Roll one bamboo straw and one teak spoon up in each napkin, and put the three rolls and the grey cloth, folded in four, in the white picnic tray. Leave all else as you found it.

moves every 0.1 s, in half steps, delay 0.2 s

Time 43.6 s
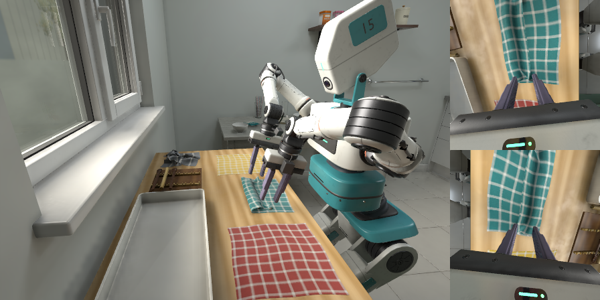C520 R531612478476596487404475491039e555515554 L536612429474596509596526509039e565528352

R477496470481494484504 L470496519521504490504
R476496472481496484500 L470496519521504488500
R480498474483498484500 L474498520519502488500
R484504476487500485500 L480504520515500487500
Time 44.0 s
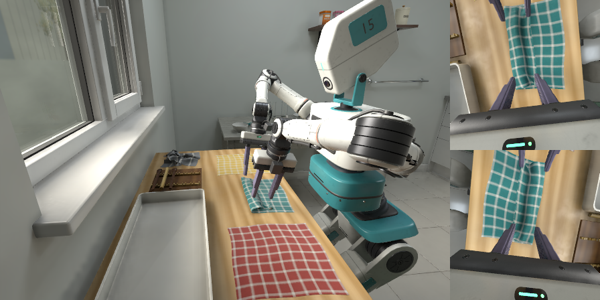C520 R527611473486596475402484490050e552523559 L531611433482596521598517509050e566534348

R486510479491500485500 L484510517511500487500
R490514483493498487500 L487514515509500487500
R493514487497500490500 L491514513507500491500
R497508492499500494500 L495508508503500494500
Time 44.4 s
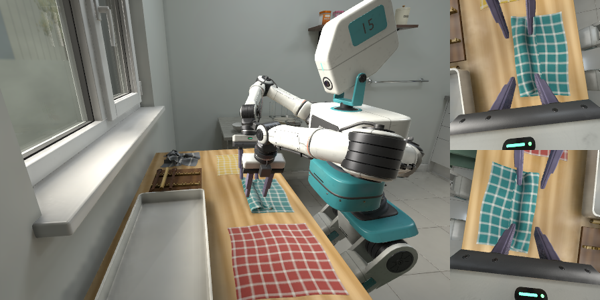C520 R523612468498594466401495491050e548530559 L526612437492594533599505510050e564540347

hold
hold
hold
R500502500 L500502500
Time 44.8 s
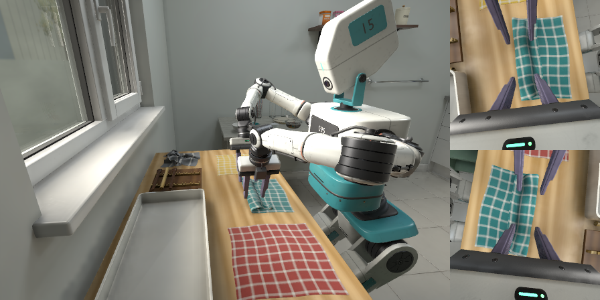C520 R522614466504593464400500490050e546532558 L525614439497593535600500510050e561542349

R500506500 L500506502
R500510498 L500510504
R500510496 L500510504
R502510496 L500510504
R502512496e499496494 L502510504
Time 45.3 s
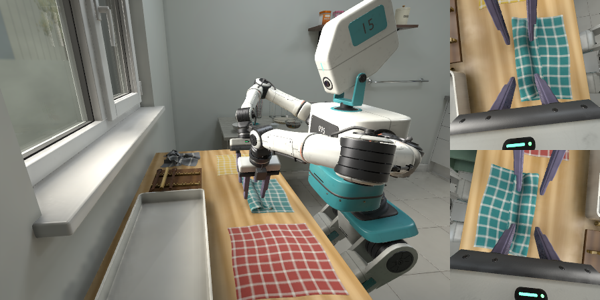C520 R522615465503593464400500490050e545533558 L525615439497593535600500510050e561542349

R502512496 L502512504
R500510496 L500512504
R500510496 L500510504
R500510498 L500510504
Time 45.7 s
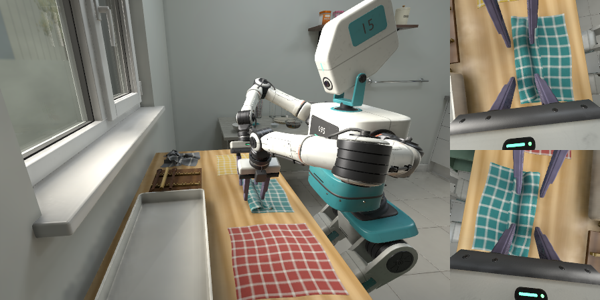C520 R523617464503593464400500490050e545532556 L525618440497593535600500510050e560543350

R502510498 L500508504e498496504
R502508496 L500506502
R500504498 L500504500
hold
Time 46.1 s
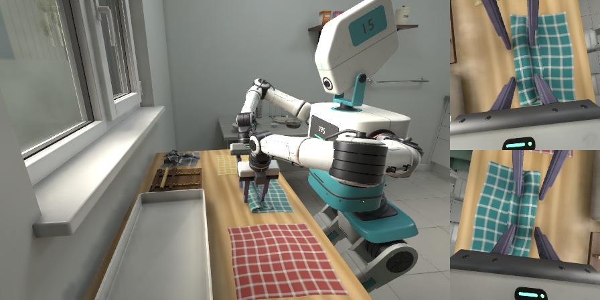C520 R523620464503593464400500490050e544533555 L525620441497593535600500510050e559543350

R500500500
hold
R500500500500500500496 L500500500500500500496
hold
hold
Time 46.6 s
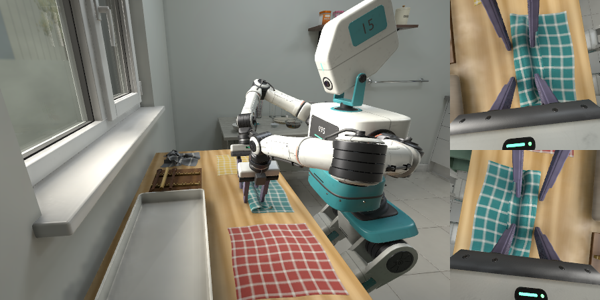C520 R523620464503593464400500490050e544533555 L525620441497593535600500510050e559543351

R500500500500500500496
L500500500500500500496
R500500500500500500497
L500500500500500500497
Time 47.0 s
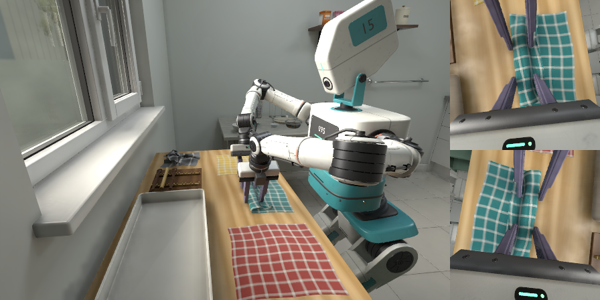C520 R523620464503593464400500490042e544533555 L525620441497593535600500510046e559543351

hold
R500500500500500500496 L500500500500500500496
hold
R500500500500500500496 L500500500500500500496
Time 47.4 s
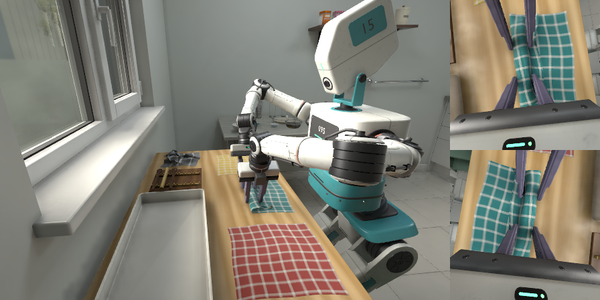C520 R523620464503593464400500490035e544533555 L525620441497593535600500510035e559543351

hold
R500500500500500500497 L500500500500500500497
hold
R500500500500500500496 L500500500500500500496
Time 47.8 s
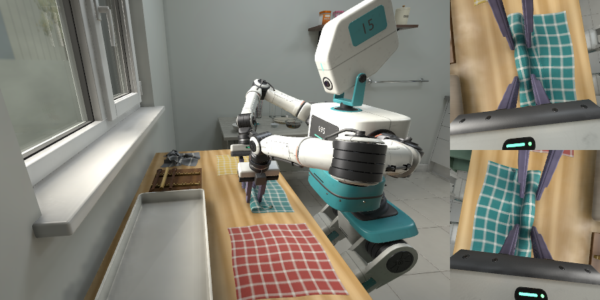C520 R523620464503593464400500490028e544533555 L525620441497593535600500510028e559543351

hold
R500500500500500500496 L500500500500500500496
hold
R498502500500500500496 L496500500500500502496
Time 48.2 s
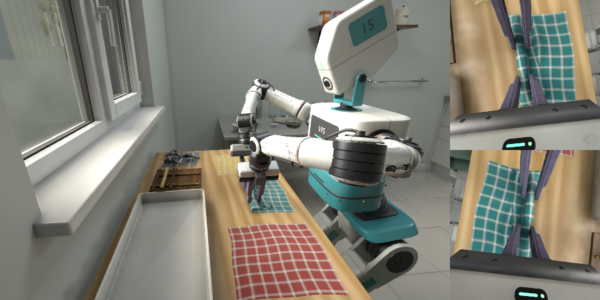C520 R523620464504593464400500490023e544533555 L525620441497593535600500510023e559543351

hold
L498500500500500500496
hold
R500502500500500500496
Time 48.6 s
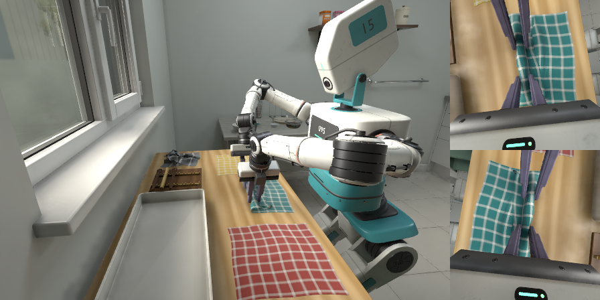C520 R523620464503593464400500490021e544533555 L525620441496593535600500509022e559543351

hold
hold
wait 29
R496500500499500506500 L496500500499500506500
R494496499499500512500 L492496499499500514500
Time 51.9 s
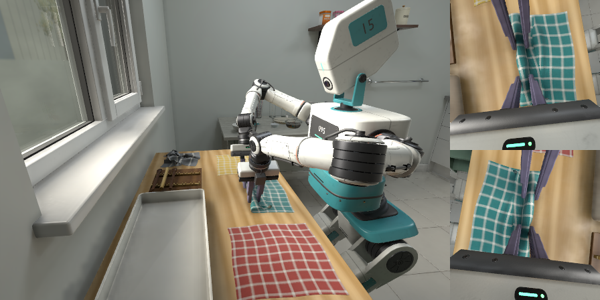C520 R523620464503593464400500490021e544533555 L525620441497593535600500509021e559543351

R492494499498500518500 L492494499498500518500
R490494499498500520500 L490492499498500520500
R488492499500500522500 L488492499498498522500
R486492499500500524500 L486492499498500524500
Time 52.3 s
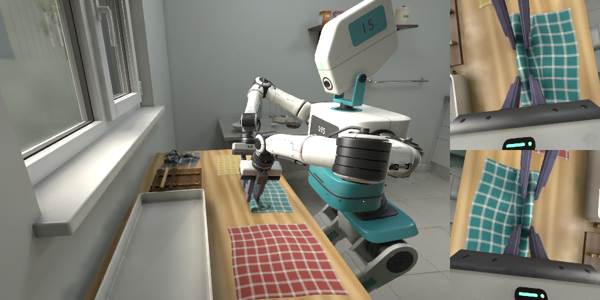C520 R521619463494593463401490491021e545531556 L523619441487593534599510509021e560542350

R486492499498500526500 L486492499498500526500
R486490499497500528500 L486490499498500526500
R486490499497500528500 L484490499497500528500e506490499
R484492499497498528500e499506508 L484490499497500528500e506490499
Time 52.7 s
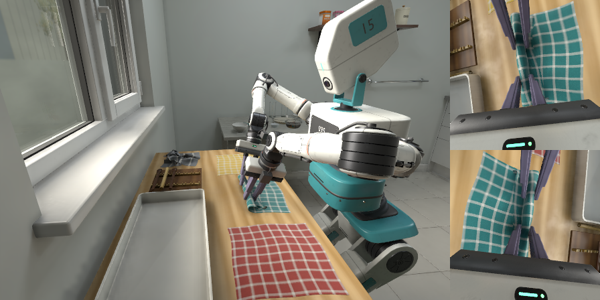C520 R518618463477589462405471491021e548526556 L520618441470590533595529509021e562540349

R484492499497500528500e495518510 L484490499497500530500e502496500
R484490499497500530500 L484490499497500530500
R484488499497500530500 L484490499497500530500
R484490499497500528500 L484490499497500528500
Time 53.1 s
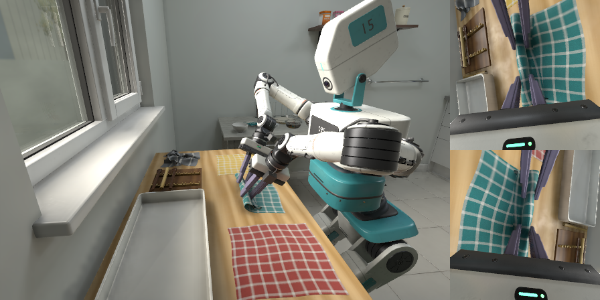C520 R515616463458581460413451492021e549526557 L517616440451581531587549508021e563538349

R484492499497500528500 L484490499498500526500
R486490499498500526500 L486490499498500526500
R488490499498498524500 L486492499498500526500
R488492499500498522500 L488492499498500524500
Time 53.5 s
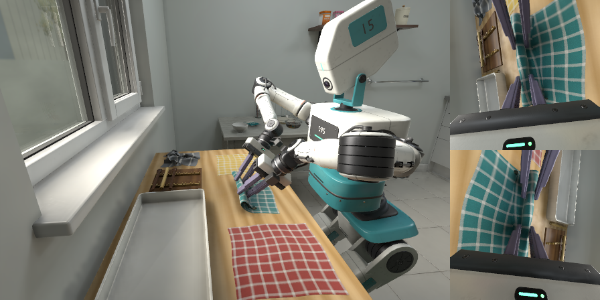C520 R512614463443571459424435493021e546531557 L514614440437572530576564507021e562541349

R488494499498500520500 L490494499498500520500e489512507
R490494499498500518500 L490494499498500518500
R492496499499500514500e488528499 L492494499499500514500
R494496499499500512506e490530503 L496496500499500510506
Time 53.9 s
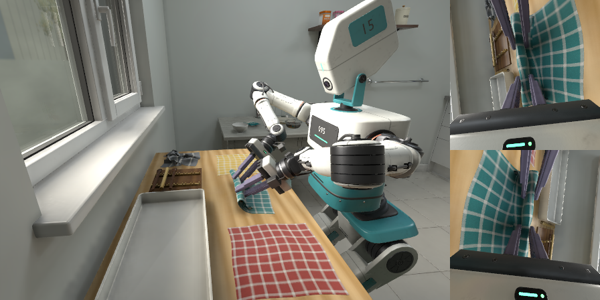C520 R509611462431559457437422494021e543536557 L511612440424559529562578506021e559545350

L498498502499500506500
R500500500 L500500500
hold
hold
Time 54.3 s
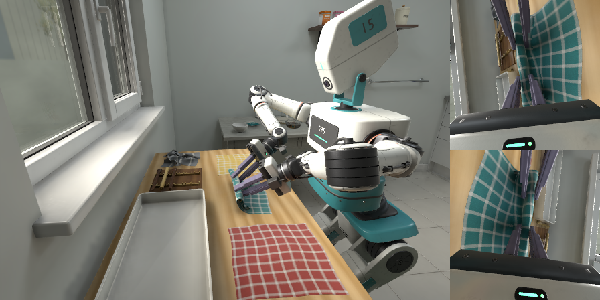C520 R508611462427554457443418495021e542541557 L510611440420553528557582506021e558547351

hold
hold
R500500500500500500530
hold
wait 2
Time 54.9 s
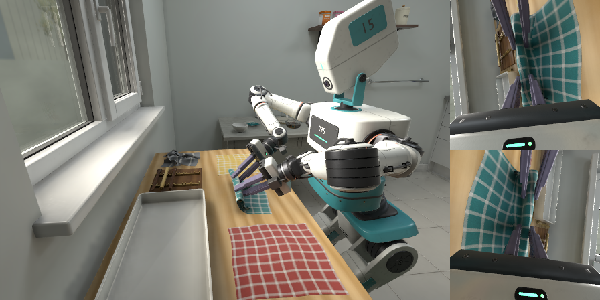C520 R508611462427554457443418495020e541541557 L510611440420554528557582505021e558547351

hold
hold
hold
hold
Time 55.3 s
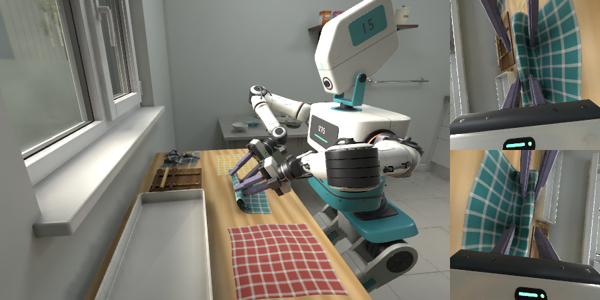C520 R508611462427554457443418495050e541541557 L510611440421554528557582505021e558547351

hold
hold
hold
hold
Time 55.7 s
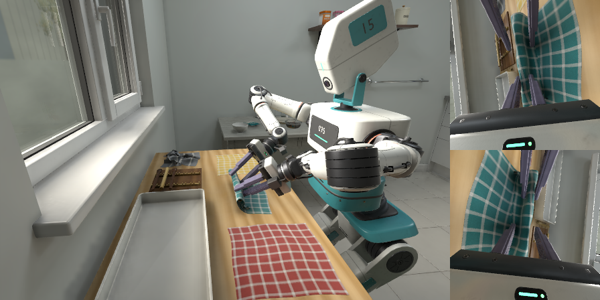C520 R508611462427554457443418495050e541541557 L510611440421554528557582505021e558547351

hold
hold
hold
hold
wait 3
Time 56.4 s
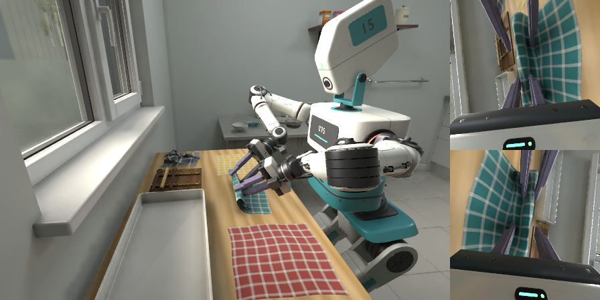C520 R508611462427554457443418495050e541541557 L510611440421554528557582505021e558547351

hold
hold
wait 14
R500500500500500496500
R500500500501498490500
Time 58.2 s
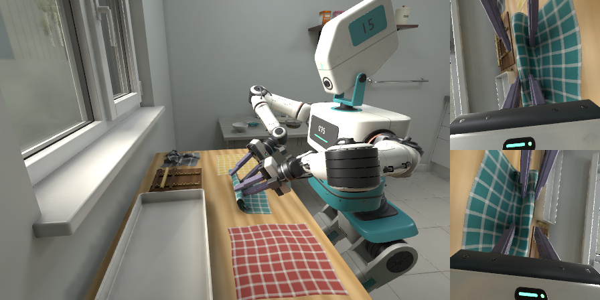C520 R508611462427554457443418495050e541541557 L510611440421554528557582505021e558547351

R498502500502498482500
R498502500500498476500
R500502500501498470500
R500502498501498466500 L500498500
